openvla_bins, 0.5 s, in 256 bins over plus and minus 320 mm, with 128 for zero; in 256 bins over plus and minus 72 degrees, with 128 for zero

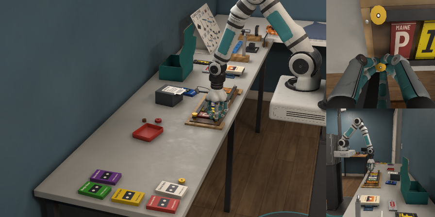R 255 36 2365, 1 91 42, 97 -11 22, 24, tips 0 -19 147, 16 -11 147, 14 14 147, -6 20 147, -20 -3 148. Base. Camera 1078, -1 -91 -42

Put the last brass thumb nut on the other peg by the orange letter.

128 130 108 128 101 116 60 128 125 128 132 128 128 130 131 128 125 130 128 125 127 128 128 128 128
